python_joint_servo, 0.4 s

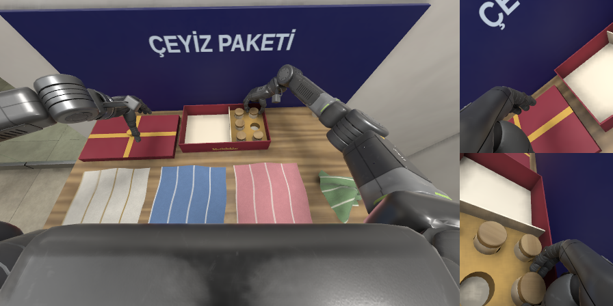R joints 66 21 -65 48 92 -60 -54, 610 -116 64, 0 0 -100, 37 93 0, 45, tips 14 17 124, 24 76 126, 6 76 126, -10 42 58, -22 40 52. L joints 113 77 -117 132 57 -63 64, 401 293 212, 0 0 -100, -100 0 0, 96, tips 15 12 123, 21 -106 124, 4 -106 125, -13 -107 122, -28 -104 102. Torso joints 340. Base. Head 0 60. Camera 65 1 614, 49 0 -87, 0 -100 0
right.servo_j([1.144, 0.361, -1.135, 0.836, 1.604, -1.056, -0.944])
right.gripper.move(0.045)
right.move_thumb(0.014, 0.017, 0.124)
right.move_index(0.024, 0.076, 0.126)
right.move_middle(0.006, 0.076, 0.126)
right.move_ring(-0.010, 0.042, 0.058)
right.move_little(-0.022, 0.040, 0.052)
left.servo_j([1.975, 1.342, -2.049, 2.304, 0.991, -1.099, 1.122])
left.gripper.move(0.096)
left.move_thumb(0.015, 0.012, 0.123)
left.move_index(0.021, -0.106, 0.124)
left.move_middle(0.004, -0.106, 0.125)
left.move_ring(-0.013, -0.107, 0.122)
left.move_little(-0.028, -0.104, 0.102)
torso.move(0.340)
base.move(0.000, 0.000, 0.000)
head.move(0.000, 1.046)

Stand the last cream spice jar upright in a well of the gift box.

right.servo_j([1.159, 0.375, -1.133, 0.869, 1.599, -1.074, -0.914])
right.gripper.move(0.044)
right.move_thumb(0.015, 0.017, 0.124)
right.move_middle(0.006, 0.077, 0.126)
right.move_ring(-0.010, 0.041, 0.064)
right.move_little(-0.021, 0.039, 0.056)
